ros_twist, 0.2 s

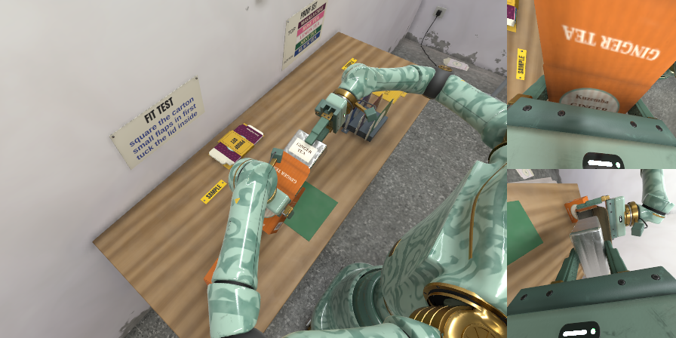R 466 -1 268, 1 93 -37, 1 37 93, 44. L 466 157 185, 0 -35 -94, -100 0 0, 103. Base. Camera 282 444 847, 36 -42 -83, -76 -64 0

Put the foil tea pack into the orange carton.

right_twist: {linear: {x: 0.000, y: 0.000, z: 0.000}, angular: {x: 0.00, y: 0.00, z: 0.00}}
right_gripper: {position: 0.041}
left_twist: {linear: {x: 0.000, y: 0.000, z: 0.000}, angular: {x: 0.00, y: 0.00, z: 0.00}}
left_gripper: {position: 0.099}
cmd_vel: {linear: {x: -0.090, y: -0.178}, angular: {z: 0.00}}
